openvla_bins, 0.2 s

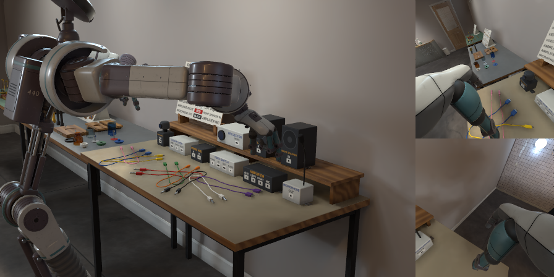R 203 53 1799, 17 89 42, 71 18 -68, 62, tips 22 1 154, 21 112 154, 9 54 93. L -380 -165 2538, 20 90 39, 58 21 -78, 83, tips 21 14 152, 22 -125 154, 8 -55 93. Base. Camera 1571, 0 -97 -26

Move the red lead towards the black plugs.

116 131 163 127 105 121 119 128 131 127 128 122 126 128 128 128 128 128 128 128 128 128 179 128 128 128 128 128 128 128 128 128 128 128 128
